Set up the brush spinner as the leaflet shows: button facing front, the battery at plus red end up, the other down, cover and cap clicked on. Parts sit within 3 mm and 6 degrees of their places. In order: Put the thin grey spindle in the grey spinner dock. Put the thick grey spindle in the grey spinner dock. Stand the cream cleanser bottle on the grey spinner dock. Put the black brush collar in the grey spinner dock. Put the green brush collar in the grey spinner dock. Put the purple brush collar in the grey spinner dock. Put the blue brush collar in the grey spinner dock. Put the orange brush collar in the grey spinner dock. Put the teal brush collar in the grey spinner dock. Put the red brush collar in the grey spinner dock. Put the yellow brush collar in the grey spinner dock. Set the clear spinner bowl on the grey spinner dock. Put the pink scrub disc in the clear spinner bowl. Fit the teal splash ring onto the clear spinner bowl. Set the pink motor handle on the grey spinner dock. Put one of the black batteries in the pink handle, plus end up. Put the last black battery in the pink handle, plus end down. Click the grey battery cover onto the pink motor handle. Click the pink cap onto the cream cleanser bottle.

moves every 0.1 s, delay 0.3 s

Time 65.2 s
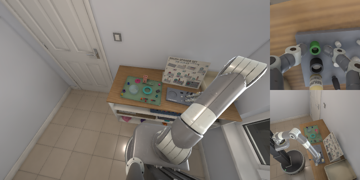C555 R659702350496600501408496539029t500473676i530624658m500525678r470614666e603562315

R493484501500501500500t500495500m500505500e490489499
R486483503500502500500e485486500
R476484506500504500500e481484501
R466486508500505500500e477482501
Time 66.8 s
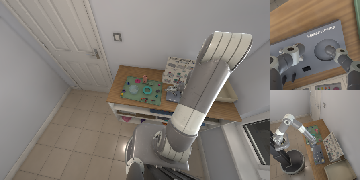C555 R601685364497600503424496565039t500468676i530625657m500530678r470614666e562538314

R448497512500507500500
R449497512500507500500
R449497512500507501500
R449498512500507501500
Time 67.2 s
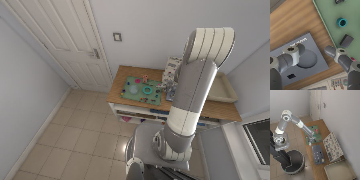C555 R578683369497600503432495573039t500468676i530625657m500530678r470614666e549536313

R449498512500507500500
R448499512500507500500
R448500512500508501500e470505500
R450500512500508501500
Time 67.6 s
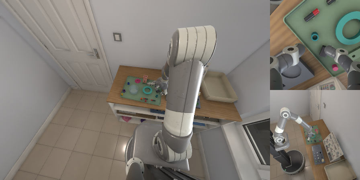C555 R555682374497600503441496580039t500468676i530625657m500530678r470614666e537536312

R449501511500507500500
R449501512500507500500
R449502512500507500500
R449503512500507500500
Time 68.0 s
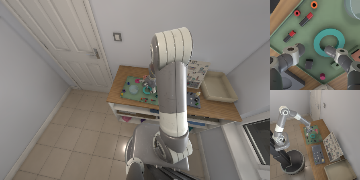C555 R532682379498600503451496587039t500468676i530625657m500530678r470614666e523539312

R449505512501507501500
R449506512501507501500e470515502
R450507512500507500500e469518502
R450510511500507500500e471521503
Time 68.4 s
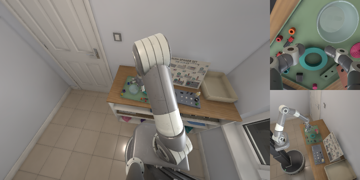C555 R509683385499600503461497592039t500468676i530625657m500530678r470614666e511544313

R453513511501506501500e473522503
R457515510501506501500
R467518508501505501500
R476520506501503501500
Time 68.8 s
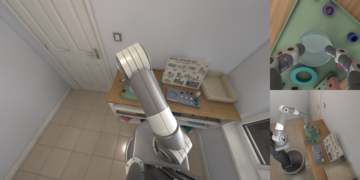C555 R484688390499600503473497596039t500468676i530625657m500530678r470614666e497554314

R487517503
R496513501500501500500
R499506501
R500502500
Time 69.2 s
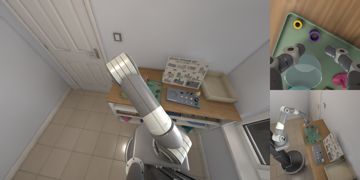C555 R472696392499600503479496598039t500468676i530625657m500530678r470614666e490563317

hold
hold
R501502499
R501506499
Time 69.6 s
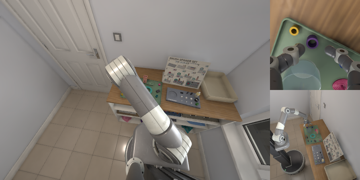C555 R472698393499600503479497598039t500468676i530625657m500530678r470614666e489564318

R501510498
R501512498
R501512498501499500500
R501510499t500504500m500495500r500510491
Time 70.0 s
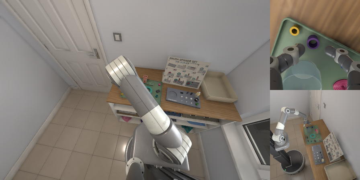C555 R472700393499600503479496598039t500468676i530625657m500530678r470614666e489565319

R501507500t500505500
R500504501t500505500m500495500
Rt500505500m500494500
R500501500t500505500m500495500
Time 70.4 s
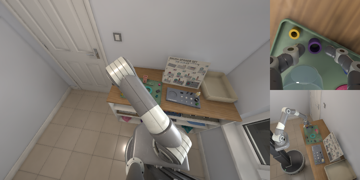C555 R472705392499600504478496598036t500469676i530625657m500528678r470616664e489567320

Rt500505500m500495500
Rt500502500m500496499
Rt500505498i500498502m500491496r500503497
Rt500508497i500493506m500485494r500499501
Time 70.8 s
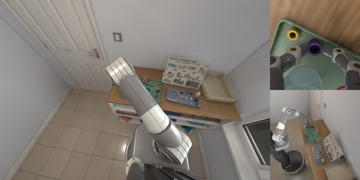C555 R472706392499600504478496598025t500475676i530625657m500523679r470619662e488568320

R500499500t500509496i500491507m500485494r500495504
R500493500t500510497i500491507m500485495r500494504
R501486500i500492506r500494505
R504477499i500492505r500494504
R508470498i500492505r500492505
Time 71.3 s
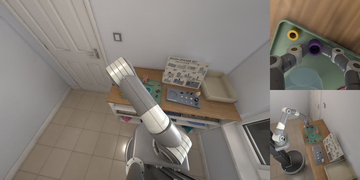C555 R472706392499600504478496598023t500475676i530617663m500522678r470615665e489567320

R518465497i500492505
R528463496i500492505r500494503
R537466495i500492505r500495502
R544472493499500500500i500493503r500495502e523475490
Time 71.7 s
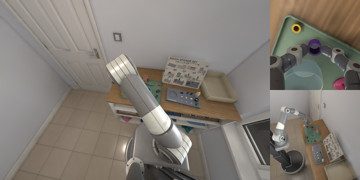C555 R475694391499600505478495598023t500475676i530608669m500522678r470607671e493558315

R549479492i500496502r500495503e524478492
R551483492i500497501r500494503e525481494
R552487493i500496501
R552490493
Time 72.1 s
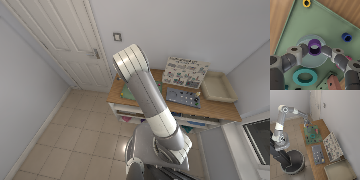C555 R492681389498600505478495597023t500475676i530599675m500522678r470600674e504546311

R553493492
R553495492
R553497492500499500500
R553498492
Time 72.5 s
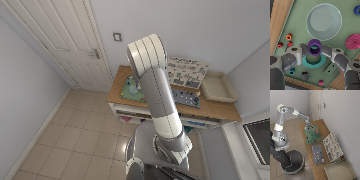C555 R516675386498600505478495597023t500475676i530594676m500522678r470595676e516539309

R553500492e520496502
R553501492e519498504
R553502492e521499505
R554502492
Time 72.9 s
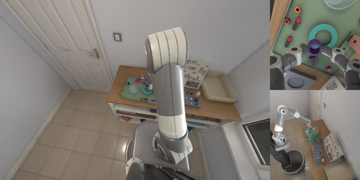C555 R539674382498600505477495597023t500475676i530594676m500522678r470595676e527536309

R554504492
R553505492
R553505492500500499500
R553506492
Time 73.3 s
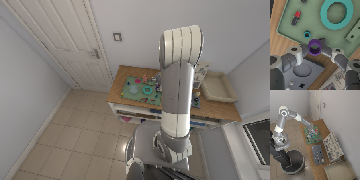C555 R566675378498600505477495597023t500475676i530594676m500522678r470595676e538536312

R552507492
R552508492e525509511
R553508492e526511511
R552509492500499500500e529512511
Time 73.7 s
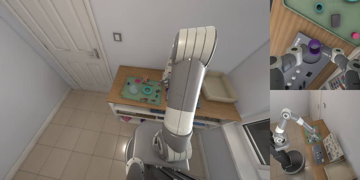C555 R587677375498600504477495597023t500475676i530594676m500522678r470595676e549538316

R552510492e530513510
R553511492e531515509
R552513492e532517508
R551514492e533518507
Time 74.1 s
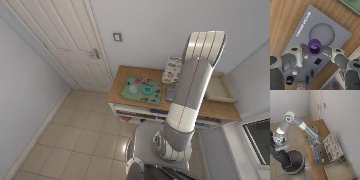C555 R611682372498600504476495597023t500475676i530594676m500522678r470595676e562544321

R549515493e532519506
R546515493e531520505
R538515494e526519504
R528515495e521517503
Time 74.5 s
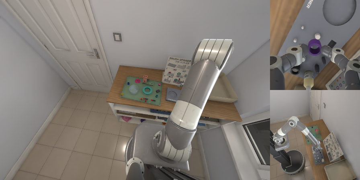C555 R634688368498600504476496597023t500475676i530594676m500522678r470595676e577553325

R516514497e514513502
R507512499e507508502
R503506500e503504502
Re500501501
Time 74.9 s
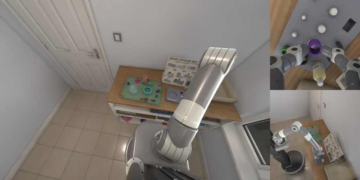C555 R649695366497600504476496597023t500475676i530594676m500522678r470595676e587561327

hold
hold
hold
hold
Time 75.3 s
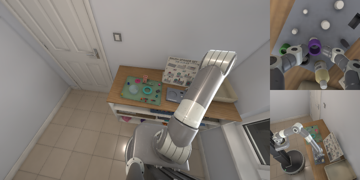C555 R650697366498600504476495597023t500475676i530594676m500522678r470595676e587562327

R499501500
R499502500499500499500
R499502500
R500502500
R500503499
R500504500
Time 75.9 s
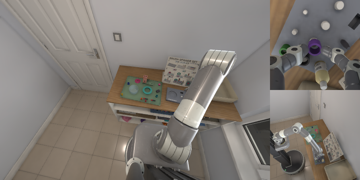C555 R650697366499600504476496597023t500475676i530594676m500522678r470595676e587562328

R500504500
R500504500
R500505500
R500505500
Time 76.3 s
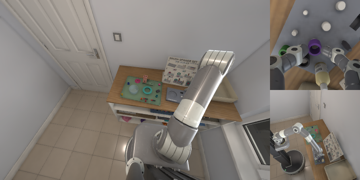C555 R650699366499600503476496597023t500475676i530594676m500522678r470595676e587563328

R500504500
R500504500
R500503500
hold
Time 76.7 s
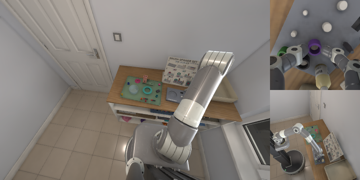C555 R650701366499600503476496597023t500475676i530594676m500522678r470595676e588564329

hold
Rt500508498m500489497
Rt500503499m500496499
Rt500499500m500501500
Rt500498500m500502500
Rt500496500m500503500
Rt500495500m500504500
Ri500504498m500504500r500504498
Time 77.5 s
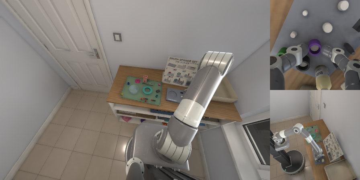C555 R650702366499600504476496597026t500474676i530594676m500523678r470595676e588564329

Ri500513494r500513493
Rt500499500i500520489r500517491
Ri500517490m500501500r500516490
Ri500515490r500516489
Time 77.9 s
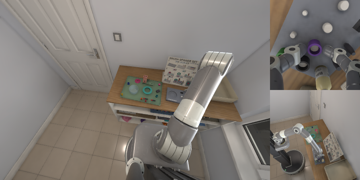C555 R650702366499600504476496597034t500470676i530596675m500527678r470596676e588564329

Ri500511492r500513490
R500500500499500500500i500509493r500510492
Ri500506495
Rr500503497
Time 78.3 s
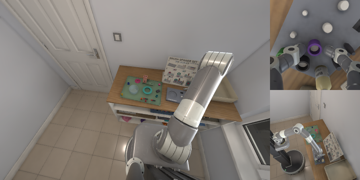C555 R650702366499600504476496597036t500469676i530617663m500528678r470617663e588564329

R500499500
R500494500
R499488500
R493484501
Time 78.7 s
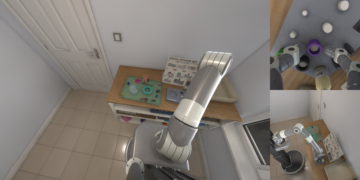C555 R650702366499600503476497597036t500469676i530624658m500528678r470622659e588565329

R486483504
R476483508r500504496
R467485511500501500500
R459485514
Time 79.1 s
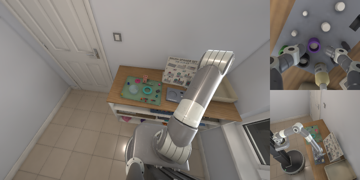C555 R648696366499600503476497597036t500469676i530624657m500528678r470622659e584560328

R453486515500501500500e466485501
R451488516500502501500e465487501
R451489516
R452490515499501500500
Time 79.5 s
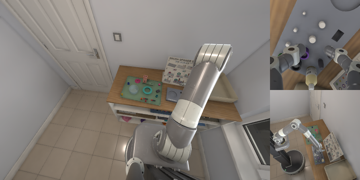C555 R632689372499600504477496597036t500469676i530624657m500528678r470622659e571552327

R451490515500501500500
R450492516500501501500
R451492516500501501500
R451493516500501500500
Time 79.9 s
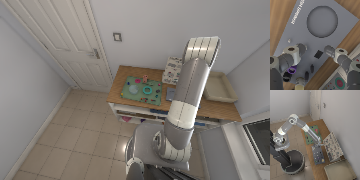C555 R610685378499600503480497598036t500469676i530624657m500528678r470622659e557547326

R450493516500501500500e469497498
R450494516499501501500
R450495516500502500500
R451496516
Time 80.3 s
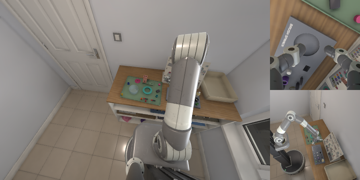C555 R588681385499600504481496598036t500469676i530624657m500528678r470622659e544545324

R450496516500501501500
R450497516500501501500
R450498516500501500500
R450498516500501500500e473508500
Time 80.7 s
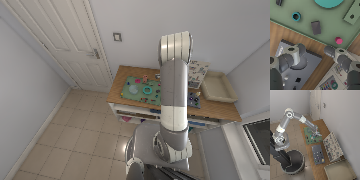C555 R566679393500600504484496599036t500469676i530624657m500528678r470622659e533545323

R450499516500501500500e473509501
R451501516500501500500e476510501
R451501516501501501500e477511502
R451503516501502501500
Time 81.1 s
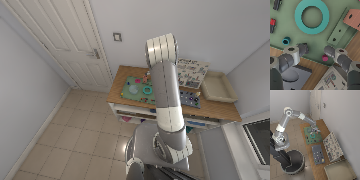C555 R540678400500600503486497599036t500469676i530624657m500528678r470622659e521548323

R450504516
R450506516500501500500
R451508516
R452512515501501500500
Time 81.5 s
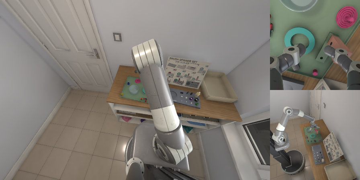C555 R521679407499600504488496599036t500469676i530624657m500528678r470622659e510554324

R453515515501501501500
R456520514501501501500
R463524512e481530508
R474526508
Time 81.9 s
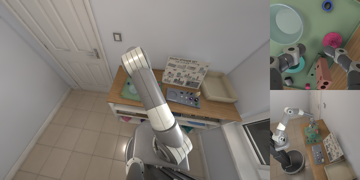C555 R499683413500600504490496599036t500469676i530624657m500528678r470622659e501564327

R483525506
R492520503501501501500
R498514501
R501507500
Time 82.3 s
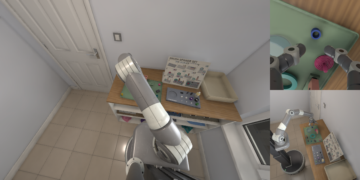C555 R484694418500600504491496599036t500469676i530624657m500528678r470622659e495577331

hold
hold
R500499500
hold
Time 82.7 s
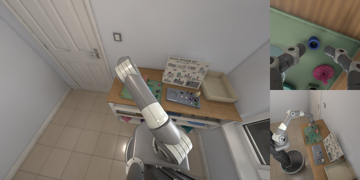C555 R483699419499600504492496600036t500469676i530624657m500528678r470622659e494579332

hold
R501503500
R501506500
R501510499
R501512498499500500500
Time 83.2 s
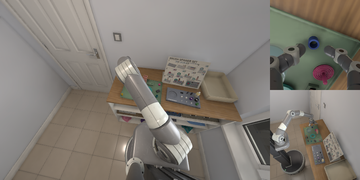C555 R483700419499600505492495600036t500469676i530624657m500528678r470622659e494579332

R500512499
R500509500t500504500m500496500r500502498
R500507500t500505500m500495500
R500504500t500505500m500495500
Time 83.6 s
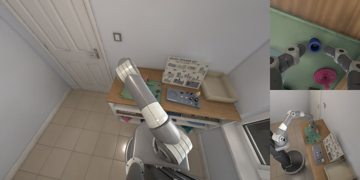C555 R483705418499600504492496600036t500469676i530624657m500528678r470622659e494582333

R500502500t500505500m500495500r500503497
Rt500505500m500495500
Rt500505500m500495500
R500500500t500502499m500496498
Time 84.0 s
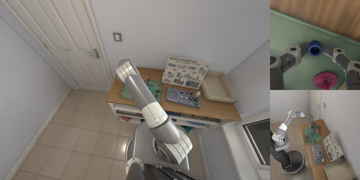C555 R483707418499600504492496600026t500474676i530624657m500523678r470621660e494583334

Rt500505498i500495504m500490496r500501499
Rt500508496i500493506m500485494r500497503
R500499500t500509497i500493506r500493505
R500493500t500510497i500492506r500492506
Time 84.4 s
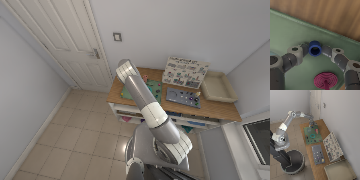C555 R483707418499600504492496600023t500475676i530624658m500522678r470620661e494583334

R501486500t500509497i500492506m500486495r500493505
R503478499i500492506r500492505
R506471497i500492505r500492505
R515465495i500492505r500493504
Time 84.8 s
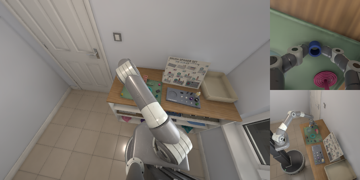C555 R483704418499600504492496600022t500476675i530614665m500521678r470612667e494581333

R524462492i500492505r500493504
R534465490i500492504e512468486
R541470487r500495503
R544477485
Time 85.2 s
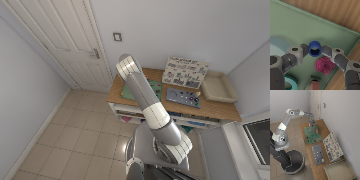C555 R490689416499600504492496600022t500476675i530605672m500521678r470604672e498569329

R548482485i500496502r500497501
R550487485499499499500
R550490484
R550493484i500498501r500498501
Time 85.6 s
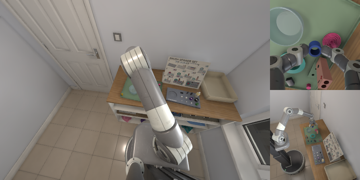C555 R509678410499600505492495600022t500476675i530598675m500521678r470599675e506556324

R550495484
R551497484e521489497
R550499484e520491498
R550500484e522492499
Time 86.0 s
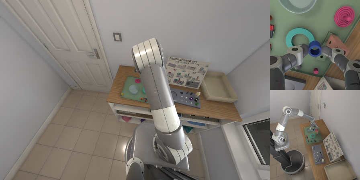C555 R531675403499600504490496599022t500476675i530595676m500521678r470596676e517548321

R550502484e523494501
R550503484500499500500e523495502
R550504483e524497502
R550505483e524499503
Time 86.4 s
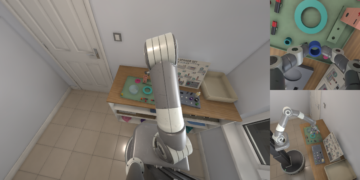C555 R554675396499600504490496599022t500476675i530595676m500521678r470596676e527544321

R550505484
R550506485
R550508484
R550509484
